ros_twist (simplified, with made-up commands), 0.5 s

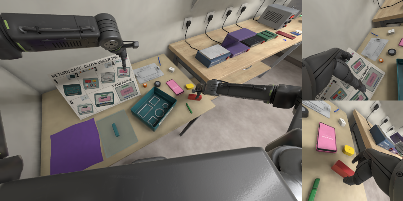R 510 -363 880, -1 0 -100, 96 -28 -1, 31, tips 13 9 105, 13 69 105, 5 37 62, -8 34 55, -18 33 50. L 572 63 1128, 0 0 -100, -100 0 0, 81, tips 13 10 103, 18 -89 104, 3 -90 105, -11 -90 102, -24 -88 86. Base. Camera 124 -10 1458, 54 -7 -84, -12 -99 0

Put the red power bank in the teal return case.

right_twist: {linear: {x: 0.000, y: 0.001, z: -0.033}, angular: {x: 0.00, y: 0.00, z: 0.00}}
right_gripper: {position: 0.032}
right_thumb: {thumb_x: 0.000, thumb_y: 0.000, thumb_z: 0.000}
right_index: {index_x: 0.000, index_y: 0.000, index_z: 0.000}
right_middle: {middle_x: 0.000, middle_y: 0.000, middle_z: 0.000}
right_ring: {ring_x: 0.000, ring_y: 0.000, ring_z: 0.000}
right_little: {little_x: 0.000, little_y: 0.000, little_z: 0.000}
left_twist: {linear: {x: 0.000, y: 0.000, z: 0.000}, angular: {x: 0.00, y: 0.00, z: 0.00}}
left_gripper: {position: 0.081}
left_thumb: {thumb_x: 0.000, thumb_y: 0.000, thumb_z: 0.000}
left_index: {index_x: 0.000, index_y: 0.000, index_z: 0.000}
left_middle: {middle_x: 0.000, middle_y: 0.000, middle_z: 0.000}
left_ring: {ring_x: 0.000, ring_y: 0.000, ring_z: 0.000}
left_little: {little_x: 0.000, little_y: 0.000, little_z: 0.000}
cmd_vel: {linear: {x: 0.000, y: 0.000}, angular: {z: 0.000}}
